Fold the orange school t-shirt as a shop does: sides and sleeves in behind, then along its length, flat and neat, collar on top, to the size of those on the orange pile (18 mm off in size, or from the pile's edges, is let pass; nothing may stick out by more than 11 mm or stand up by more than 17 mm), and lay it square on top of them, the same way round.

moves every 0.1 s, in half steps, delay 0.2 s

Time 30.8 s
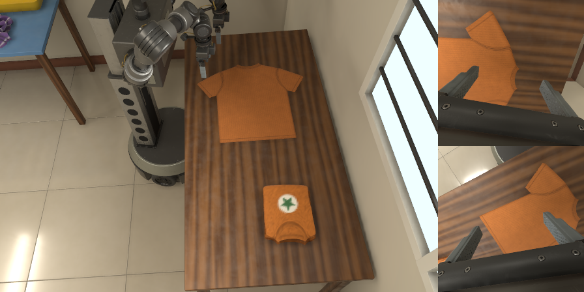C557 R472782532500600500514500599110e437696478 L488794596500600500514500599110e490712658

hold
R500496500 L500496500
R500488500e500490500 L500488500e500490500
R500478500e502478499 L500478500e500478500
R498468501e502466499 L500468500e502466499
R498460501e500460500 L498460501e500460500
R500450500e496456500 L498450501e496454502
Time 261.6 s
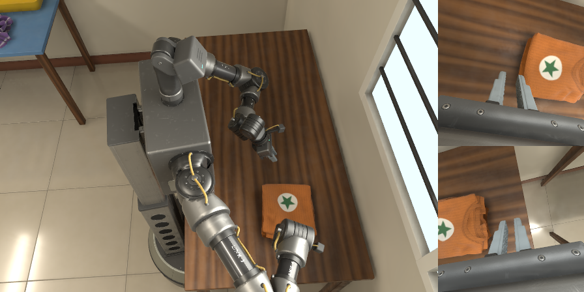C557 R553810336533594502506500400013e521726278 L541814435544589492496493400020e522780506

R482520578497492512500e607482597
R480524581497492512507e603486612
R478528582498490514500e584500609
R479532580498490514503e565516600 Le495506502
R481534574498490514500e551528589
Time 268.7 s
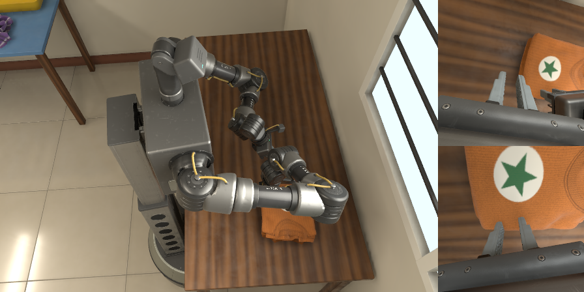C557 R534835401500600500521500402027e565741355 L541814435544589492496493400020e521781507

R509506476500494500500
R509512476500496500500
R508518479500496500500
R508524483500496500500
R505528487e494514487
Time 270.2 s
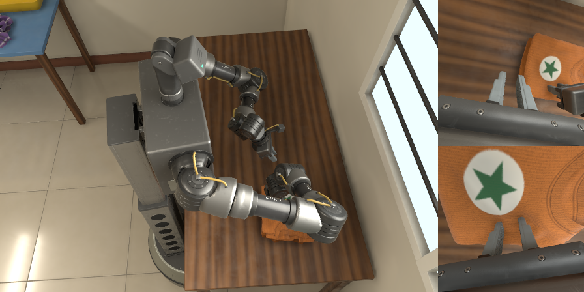C557 R538844392500600500529500404027e563746344 L541814435544589492496493400020e521781507

R501454497
R503454497
R504462494
R504470494
R505478496
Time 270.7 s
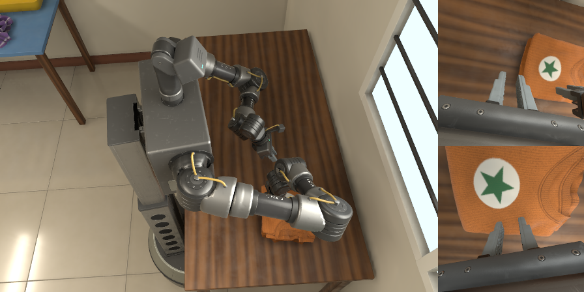C557 R538833391500600500529500404027e564739343 L541814435544589492496493400020e521781507

R503488497
hold
hold
hold
R502490490500502496500
R505480478501504493500
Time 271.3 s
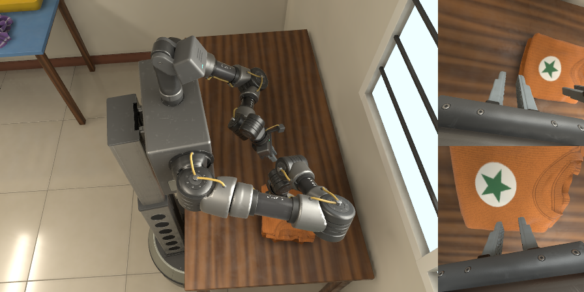C557 R539829390500600500529500404027e564735341 L541814435544589492496493400020e521781506

R509474465503506492500
R509472457502508490500
R512470449501508488500e489468452
R515468441501508487500
R518468433502510486500
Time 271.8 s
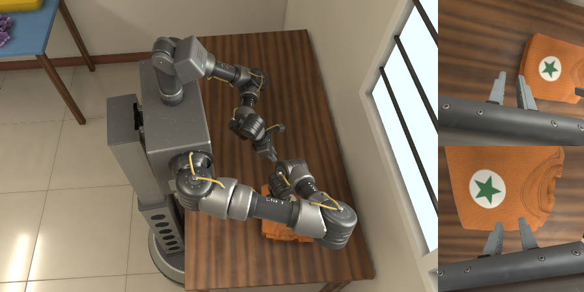C557 R541824383506600501525500403027e563731334 L541814435544589492496493400020e521781507

R521468425502510486500
R522470418502510486500
R522472413502510486500
R524474412502510486500
R525478414501510487500e415488393
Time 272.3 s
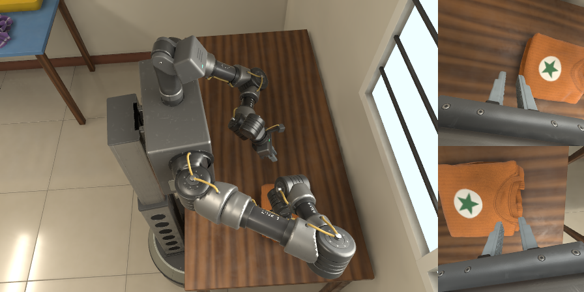C557 R546816365519598502516499401027e555723312 L541814435544589492496493400020e521781507

R525482419501508487500e408492403
R523484424501508488500
R520486432502508490500
R519490443500506491500
R511496466
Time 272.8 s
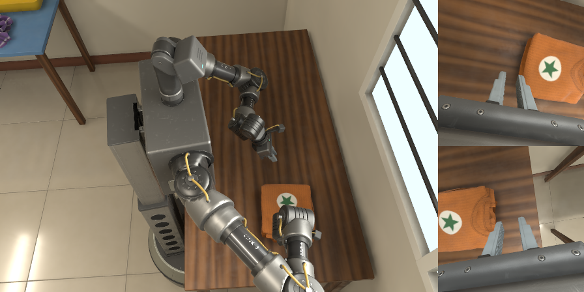C557 R552810342530595502508500400027e530721284 L541814435544589492496493400020e521781507

R504498489
hold
hold
R506510504505500502497
R516522506513498505500
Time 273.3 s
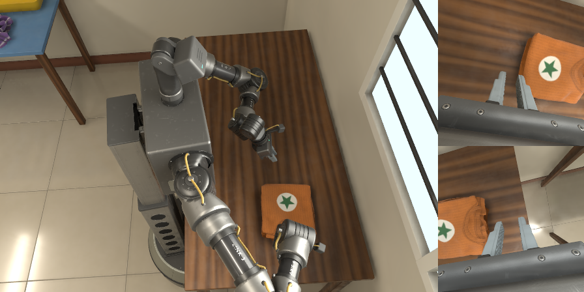C557 R555809335534594502505500400027e520722277 L541814435544589492496493400020e521781507

R521528508518496505500
R525530511520496504497
R526532515520496506500
R528532518523496507500
R529534520526496508500
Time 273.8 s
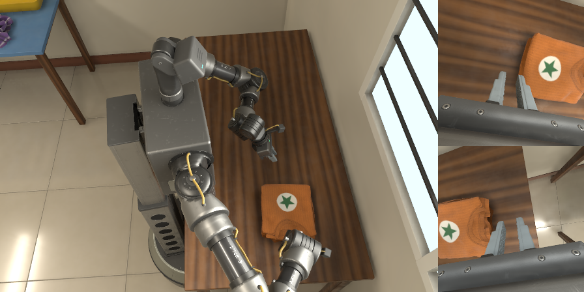C557 R559814336530595512507511401021e516725275 L541814435544589492496493400020e521781507

R527536521528496509500
R526536523528494509500
R525536526528494509500
R524534529530494508500
R523532531530494508500e525520517
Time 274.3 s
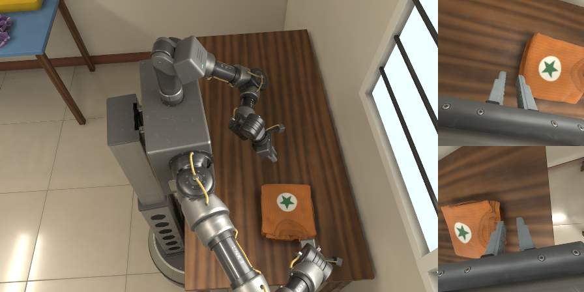C557 R566824341521591535509534406021e517729276 L541814435544589492496493400020e521781507

R518530531531496510500e532524523
R516530530531496510500
R514528531531496510500
R511524530528494509500
R507520530526494510500
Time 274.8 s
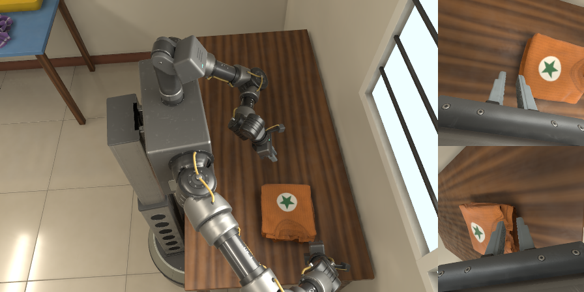C557 R572833349511579560509559420021e524735281 L541814435544589492496493400020e521781507

R506518528526496508500
R504516524526496508500
R502514523523496507500
R501512522521498508500
R502508519519498507500
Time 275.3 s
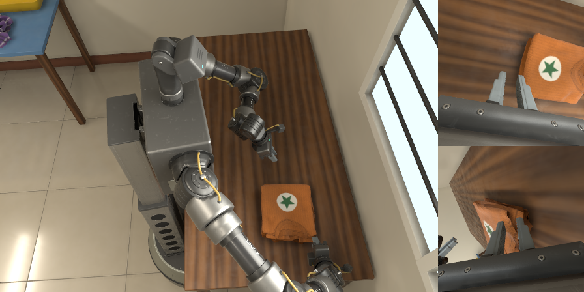C557 R574839357501562578506578438021e530745288 L541814435544589492496493400020e521781507

R500506515516498506500
R499506513515498504500
hold
hold
R500498500500500500500
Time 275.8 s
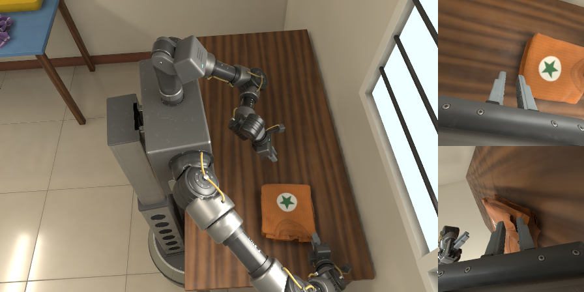C557 R574841362496548588502588452021e532754293 L541814435544589492496493400020e521781507

hold
R501500502
R500502504
R499502507
R499502512
R500502515
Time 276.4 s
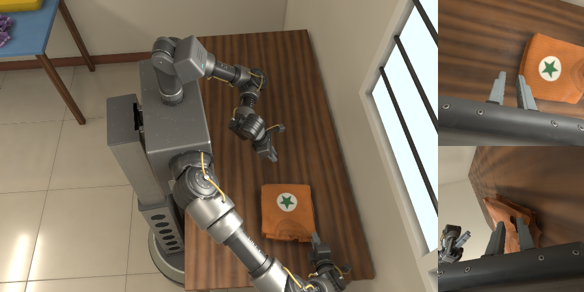C557 R574841362495547588502588453021e532755294 L541814435544589492496493400020e521781507

R498500516
R499498512
R500500509
R501500506
R499500503
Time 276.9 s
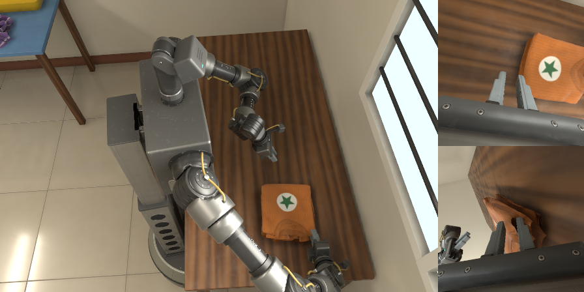C557 R574842366495547588502588453021e533755294 L541814435544589492496493400020e521781507

hold
hold
R500500500500500500497
hold
hold
R498500501500500500497
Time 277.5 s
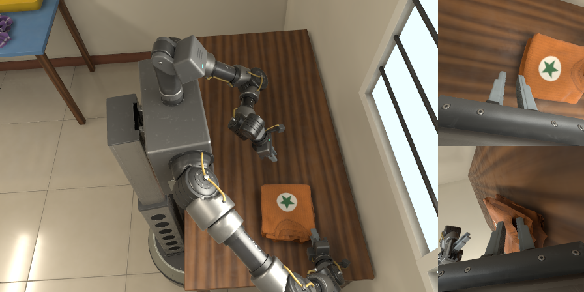C557 R574842366495547588502588453021e533756295 L541814435544589492496493400020e521781507

hold
R500500500500500500497
hold
R501500502500500500497
hold
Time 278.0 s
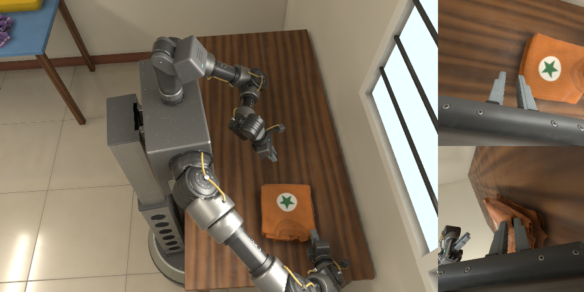C557 R574842366495547588502588453012e533756295 L541814435544589492496493400020e521781507

R500498500500500500497
hold
hold
hold
R500500500500500500497
hold
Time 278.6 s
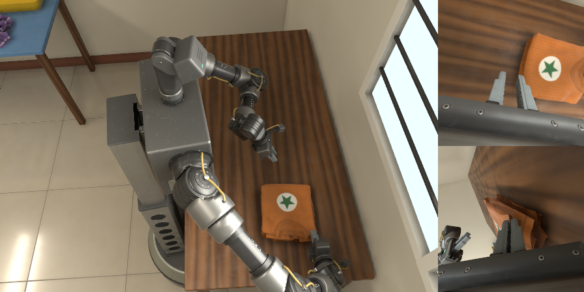C557 R574842366495547588502588453003e533756295 L541814435544589492496493400020e521781507

hold
R498496501500500500506
R498490501
R499486498
R501486497
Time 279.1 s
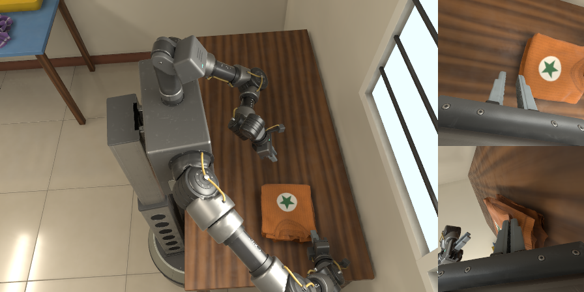C557 R574841366495547588502588453003e533755294 L541814435544589492496493400020e521781507

R500490496
R500492496
R499494494
R501496493
R501500493
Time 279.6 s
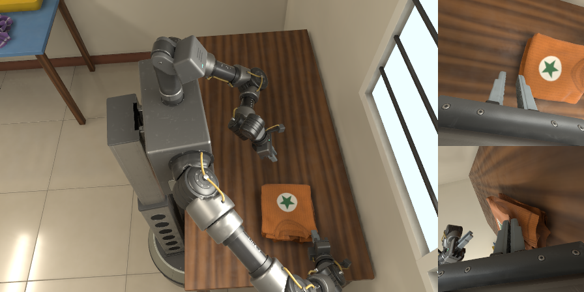C557 R574838365495547588502588453003e532753293 L541814435544589492496493400020e521781507

R502502495
R501504497
R499504498
R499502498
hold
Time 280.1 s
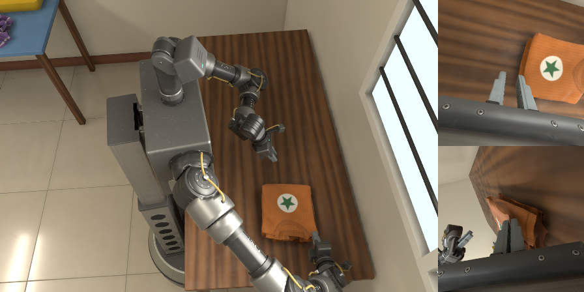C557 R574839364495547588502588453003e532753293 L541814435544589492496493400020e521781507

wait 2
R500504500
R499508498
R499512498
R499512498
R499512498
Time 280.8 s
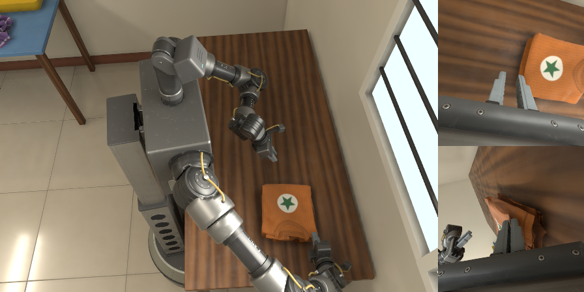C557 R574840364495547588502588453003e532754293 L541814435544589492496493400020e521781507

R500510496
hold
hold
hold
R499498503500500500511
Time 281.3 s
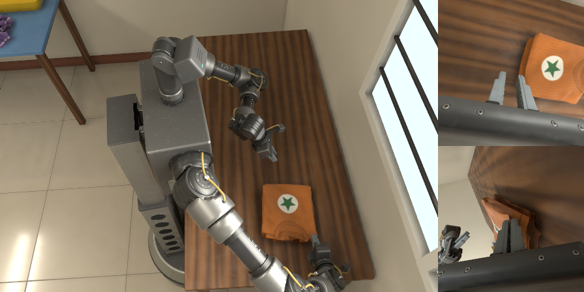C557 R574842363495547588502588453003e532756294 L541814435544589492496493400020e521781507

hold
R500498500
R500498500
R500498500
R499498498
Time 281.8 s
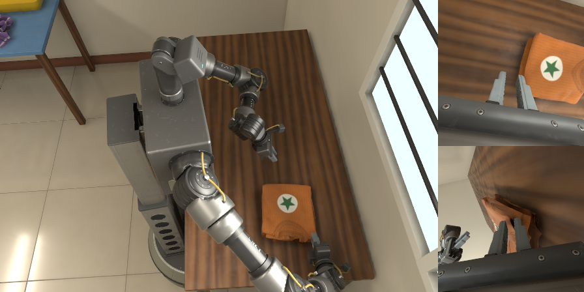C557 R574842363495547588502588453014e532756294 L541814435544589492496493400020e521781507

R500498491
R500496485
R502496479
R500494476
R501492473
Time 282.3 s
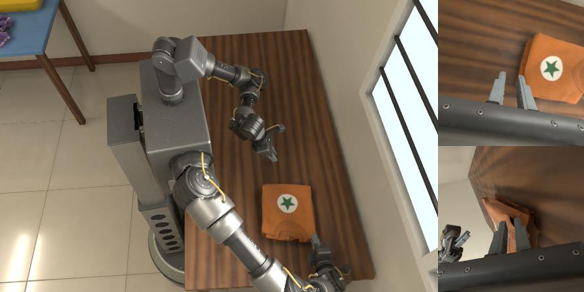C557 R574841361495547588502588453014e532755293 L541814435544589492496493400020e521781507

R500490471
R500488471
R498488472
R498486477
R499486478
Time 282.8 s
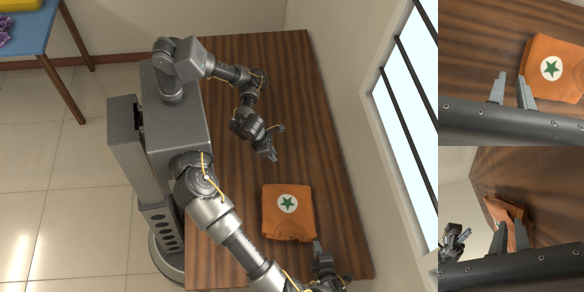C557 R575839353495547588502588453014e530753291 L541814435544589492496493400020e521781507

R501486482
R500488485
hold
hold
hold
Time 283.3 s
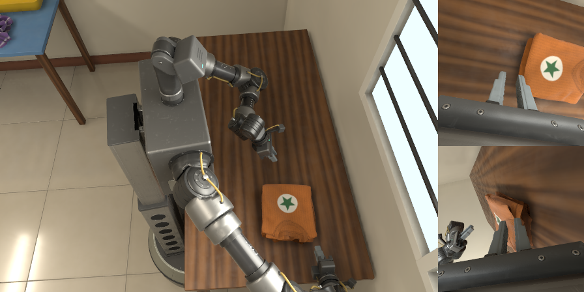C557 R574836348495547588502588453014e529750289 L541814435544589492496493400020e521781507

R500496504493500499500
R500492509487500499504
R500488511482500499500
R499490513478502499506
R498488516476502500500e511460495
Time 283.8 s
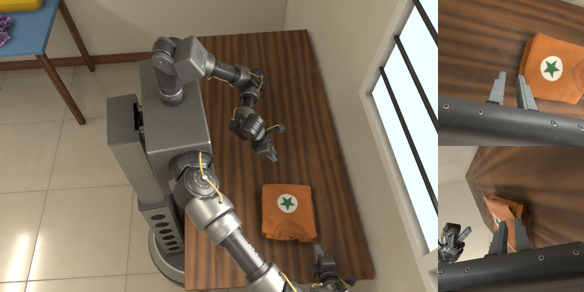C557 R574835349496552585502585448016e529747288 L541814435544589492496493400020e521781507

R499488518474500501503
R500488520471500500500
R499490522471502500503
R499490522469502499500
R499490527467500499503
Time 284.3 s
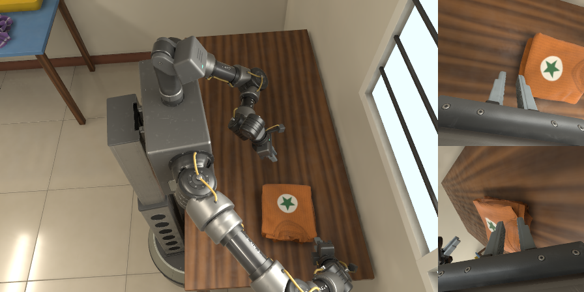C557 R574832354497571570502570429026e532737287 L541814435544589492496493400020e521781506

R500492529467500499500
R499494531467500499503
R498496529467502499500
R498496529467502499500
R498498529467500499500
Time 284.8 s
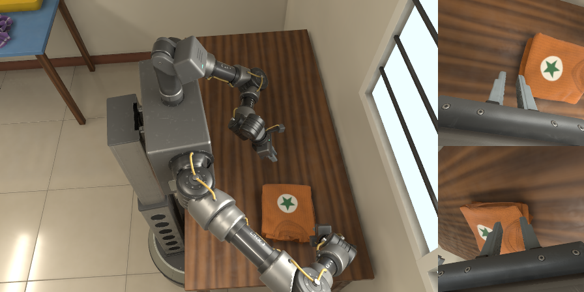C557 R574830361498589546502546411032e538731292 L541814435544589492496493400020e521781506

R499500531469500499505e555482569
R501502530471502498500e552482573
R498502529471502500500
R498502525474500501500
R497502523478500499503
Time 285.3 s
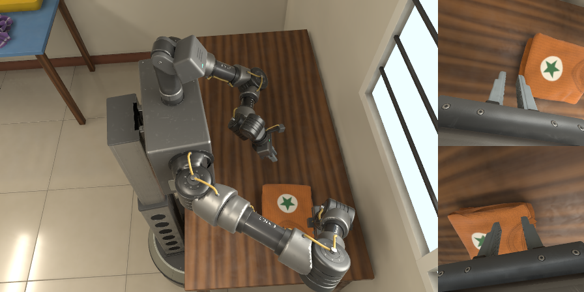C557 R574830369500598519501519402037e552726308 L541814435544589492496493400020e521780506

R498504521480500500500
R497504519483500501500
R499502512
hold
hold
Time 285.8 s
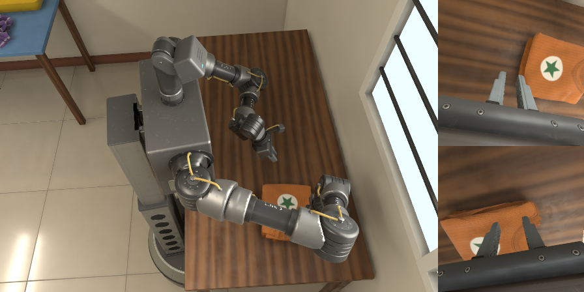C557 R573831374500600500500500400040e561725325 L541814435544589492496493400020e521781507

hold
R500504511
R499508522
R500512529
R499516527
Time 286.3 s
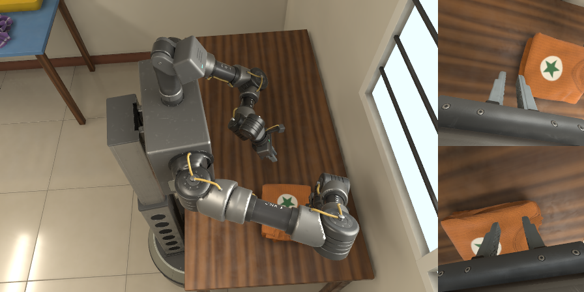C557 R573831376500600500500500400040e561725327 L541814435544589492496493400020e521781507

R499524522
R499530513
R498534510
R500534504
R499532503
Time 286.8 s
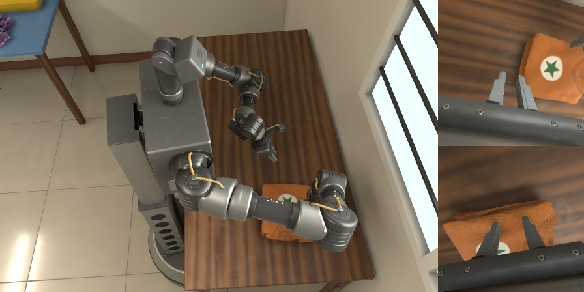C557 R573837381499600500500500400040e563730333 L541814435544589492496493400020e521781507

R501526502
R500514500
hold
hold
R500502500
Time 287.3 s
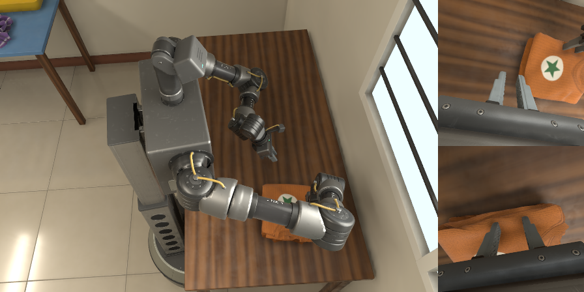C557 R573844382499600500500500400040e563736335 L541814435544589492496493400020e521781507

hold
R500506500
R500508500
hold
R500500500
R500490500
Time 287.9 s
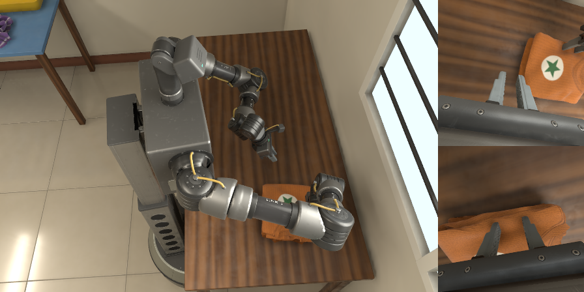C557 R573844382500600500500500400040e563736335 L541814435544589492496493400020e521781507

R500478504
R500470509e505474506
R500468515
R499470522
R502474528
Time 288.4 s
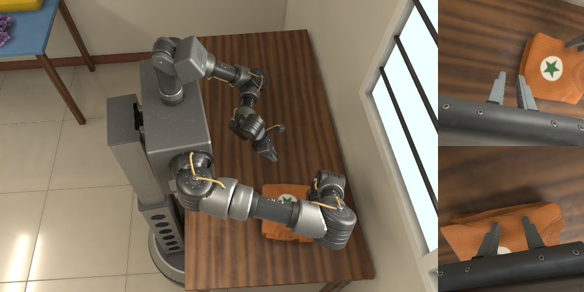C557 R573839383500600500500500400040e563733336 L541814435544589492496493400020e521781507

R501482532
R501490537
R500498539
R499508538
R500518535
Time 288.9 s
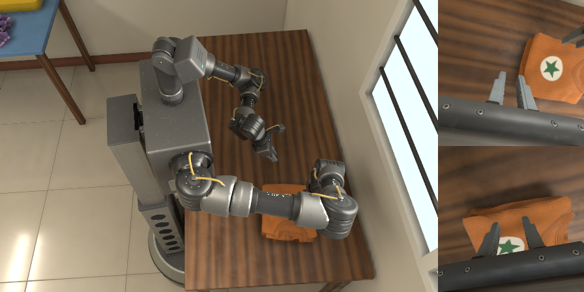C557 R574835391500600500500500400040e565729341 L541814435544589492496493400020e521781507

R502524528
R500528520
R500530515
R500532509
R500526504
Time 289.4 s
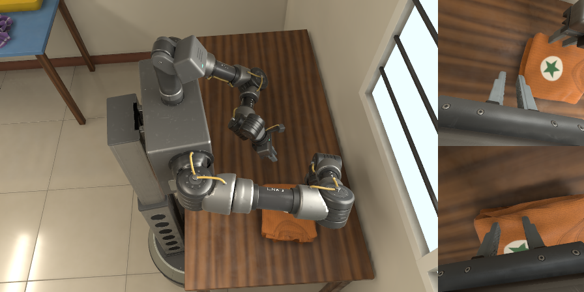C557 R574840399499600500500500400040e566734350 L541814435544589492496493400020e521781507

R500514500
R500506500
hold
hold
R497492499
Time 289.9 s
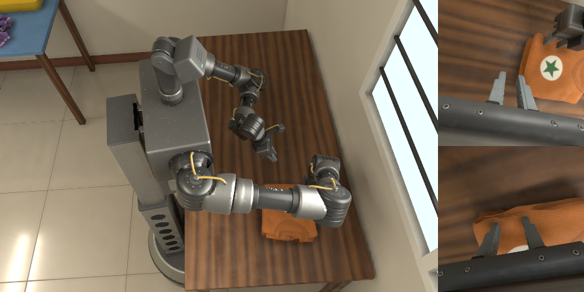C557 R574844400500600500500500400040e565738352 L541814435544589492496493400020e521781506

R497480497
R494474496
R490470493500498500500
R484470488500496500500
R479470483500496500497e502472484
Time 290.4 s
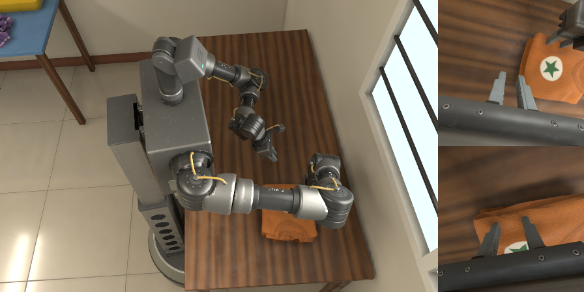C557 R573841400500600500500500400040e566735351 L541814435544589492496493400020e521781507

R470472478500494500500
R467474475500492500500
R460482470498492501497
R457486467498492501500
R451492463500490500497
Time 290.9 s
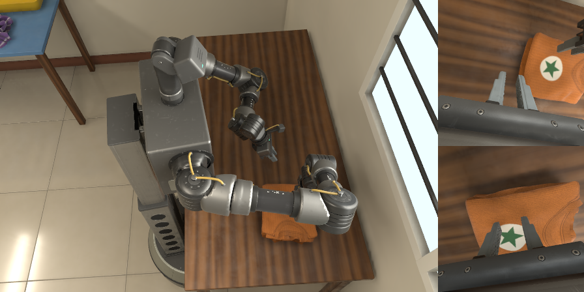C557 R566833394500600500506500400034e566729344 L541814435544589492496493400020e521781507

R451498463500490500500
R451506463501490502497
R454512466501490502500
R457518469500490500500
R464520472500492500500
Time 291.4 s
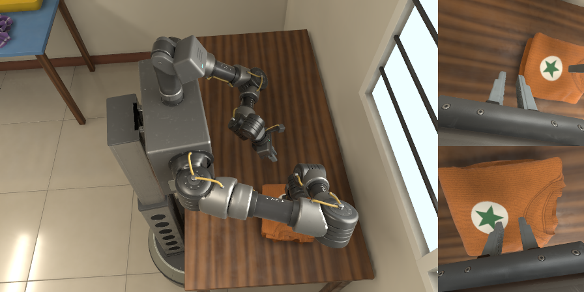C557 R554832385500600500514500401028e564729335 L541814435544589492496493400020e521781507

R470524476498494501500
R475528483498496501500e496522495
R481530487500496500497e496520495
R487530490500496500497
R493526494
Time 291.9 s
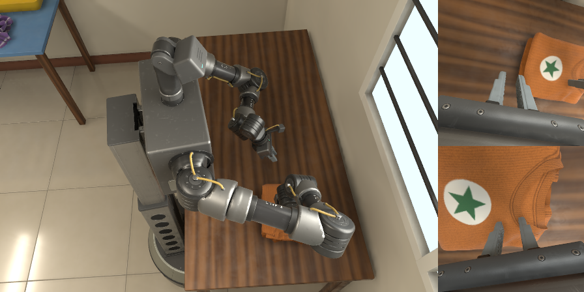C557 R544839378500600500521500402028e562734330 L541814435544589492496493400020e521781507

R497524497
R499514498
R499506498
hold
hold
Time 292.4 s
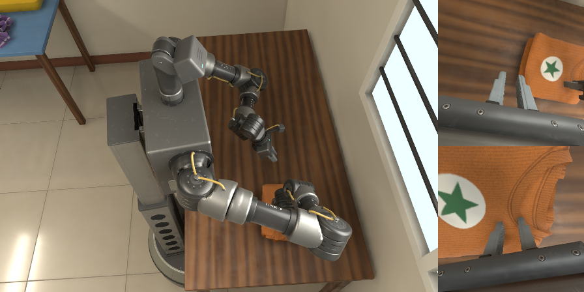C557 R543844377500600500523500403025e561739330 L541814435544589492496493400020e521781507

L500500500
R497500499
R497488499500500500500
R499478498
R501470497
R503464497499500498500
R502460495501502497500
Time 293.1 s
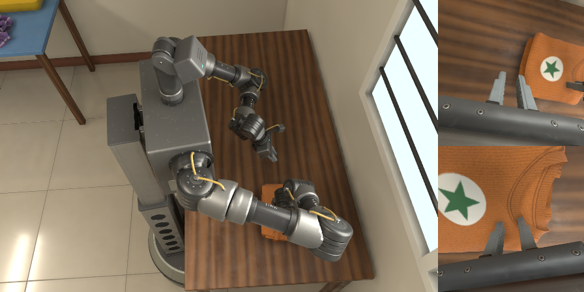C557 R543841377500600500522500403025e561737329 L541814435544589492496493400020e521781507

R502456490500502496540
R502454486500502496540
R505454482499504494540
R507454477501504493540
R509456472500504491540e491458471
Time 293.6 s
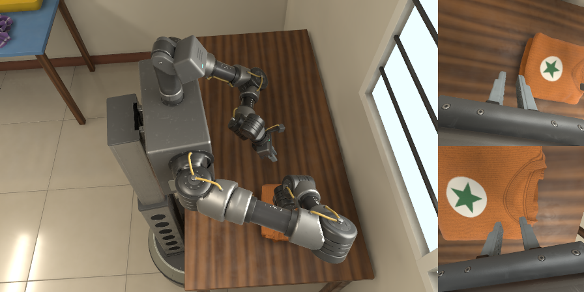C557 R544829374504600500521500402038e561729326 L541814435544589492496493400020e521781507

R510456465500504491540
R510458458500506489537
R513462450501506487500
R515468445501506487500
R516472442502508486500
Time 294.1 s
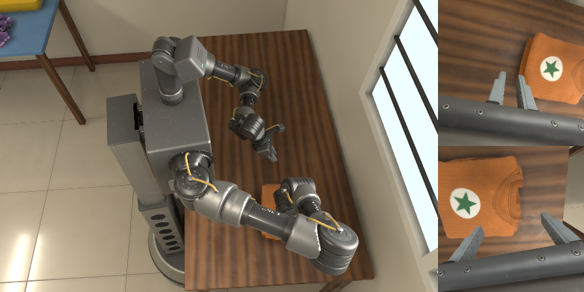C557 R546818365513599501516498401109e557719316 L541814435544589492496493400020e521781507

R517474440502508486500
R518478437501506487500
R518484437501506488500
R516488438503506488500
R514492439503506488500e413522423
